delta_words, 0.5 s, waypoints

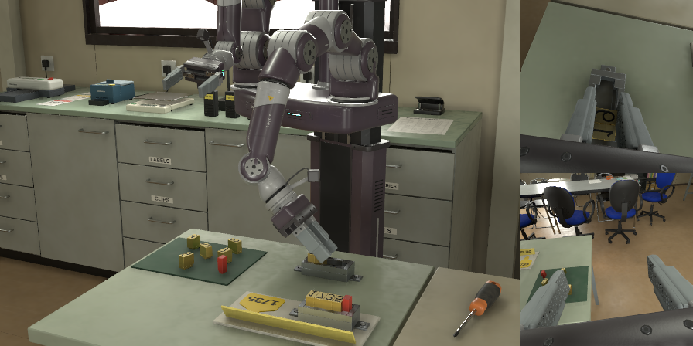R -191 252 1742, -46 29 -84, -89 -12 44, 94. L 127 532 1331, 64 70 -30, -43 1 -90, 27. Base. Camera 578, 0 26 96, 100 1 0

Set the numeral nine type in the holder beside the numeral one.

R right 0 L up 4 near 2 tipaway 0 open 12 B500500500
